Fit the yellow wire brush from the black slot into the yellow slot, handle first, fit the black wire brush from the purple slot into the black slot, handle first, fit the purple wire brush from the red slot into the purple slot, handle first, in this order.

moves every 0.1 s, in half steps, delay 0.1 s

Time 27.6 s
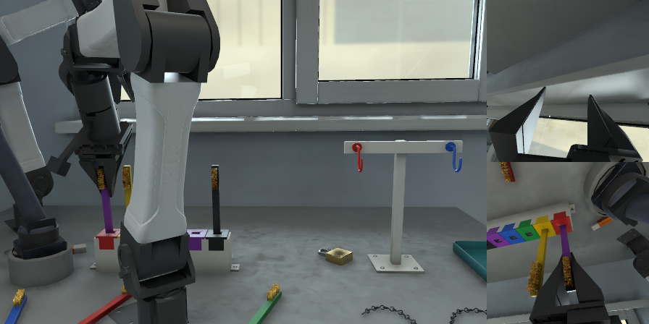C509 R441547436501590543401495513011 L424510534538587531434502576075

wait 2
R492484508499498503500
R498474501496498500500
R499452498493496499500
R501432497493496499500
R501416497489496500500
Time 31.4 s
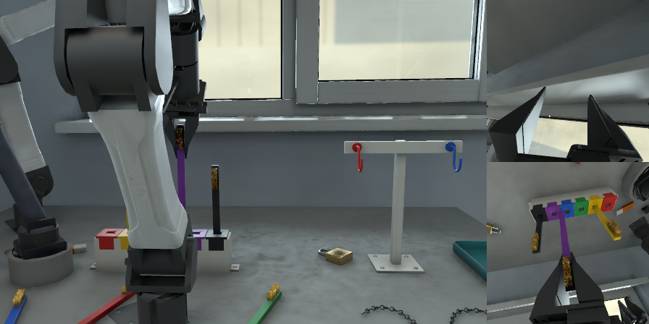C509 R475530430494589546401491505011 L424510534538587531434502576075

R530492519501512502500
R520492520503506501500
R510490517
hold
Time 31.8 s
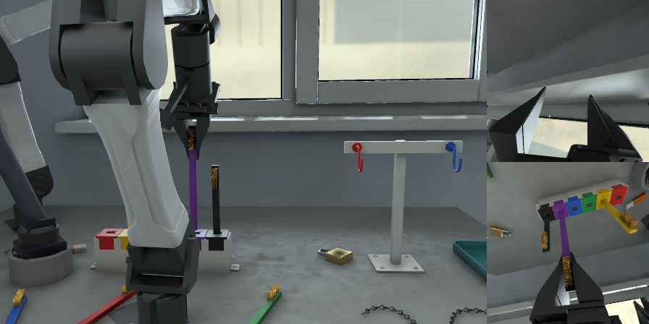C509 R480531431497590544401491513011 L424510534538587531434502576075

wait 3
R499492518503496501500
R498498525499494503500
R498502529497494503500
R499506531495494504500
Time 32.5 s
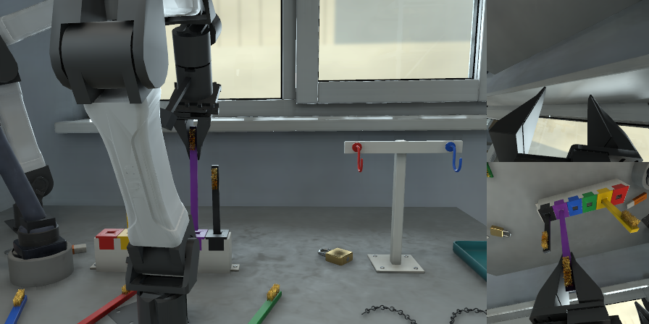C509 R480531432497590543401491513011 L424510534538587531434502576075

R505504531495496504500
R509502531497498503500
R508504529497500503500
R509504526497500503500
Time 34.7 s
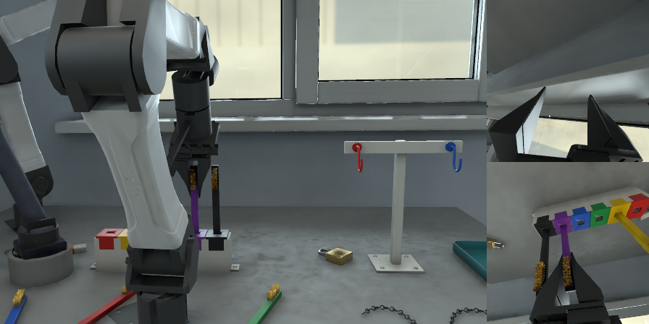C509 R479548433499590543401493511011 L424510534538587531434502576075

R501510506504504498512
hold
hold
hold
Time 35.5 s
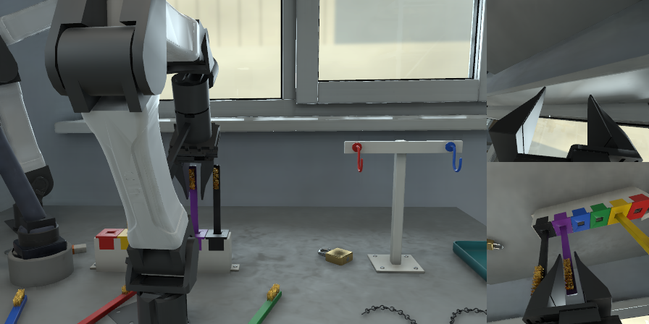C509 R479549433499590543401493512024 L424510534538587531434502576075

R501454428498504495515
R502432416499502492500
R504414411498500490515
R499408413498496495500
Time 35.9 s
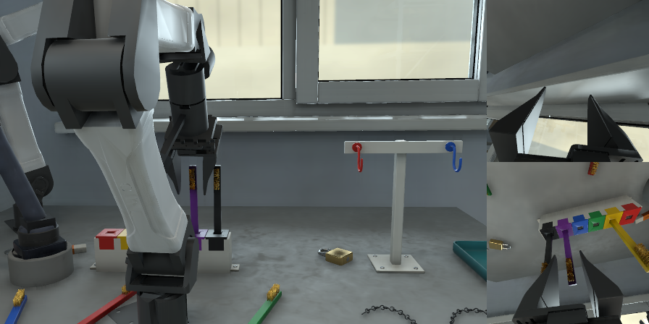C509 R479543425500590544401494512052 L424510534538587531434502576075

R490416413493494499504
R488438422490494502500
R489458435
R492476451
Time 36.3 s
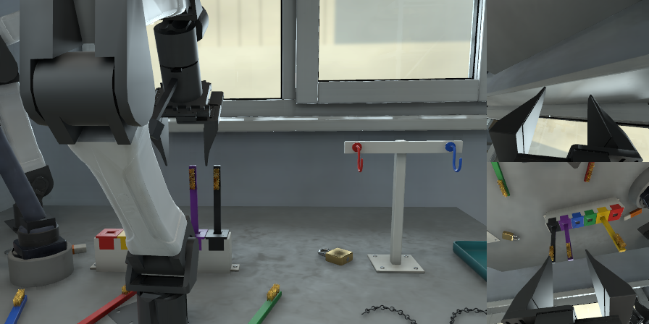C509 R479530417501589546401496511060 L424510534538587531434502576075

hold
hold
hold
R494492487
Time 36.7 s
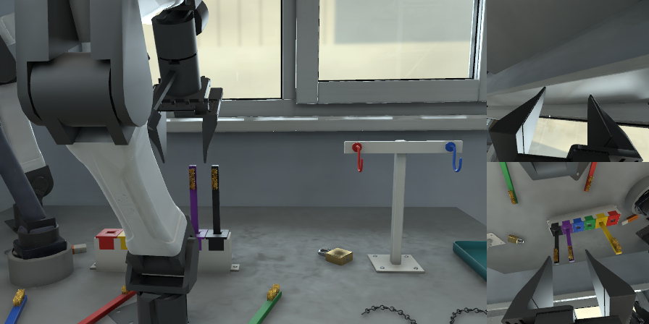C509 R478529413501591542401496511060 L424510534538587531434502576075

hold
hold
hold
hold
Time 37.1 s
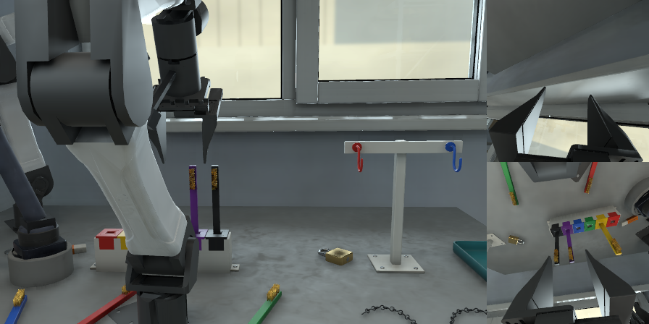C509 R478529413501591542401496511060 L424510534538587531434502576075

hold
hold
hold
hold
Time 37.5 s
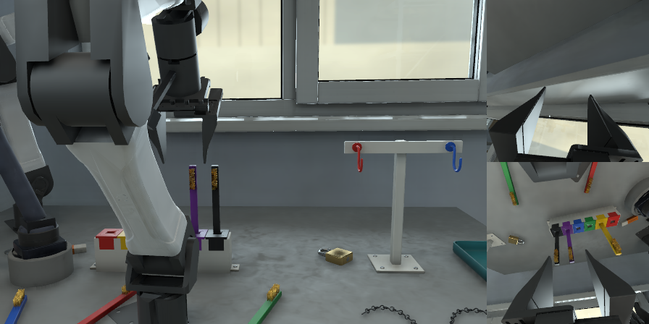C509 R478529413501591542401496511060 L424510534538587531434502576075

done
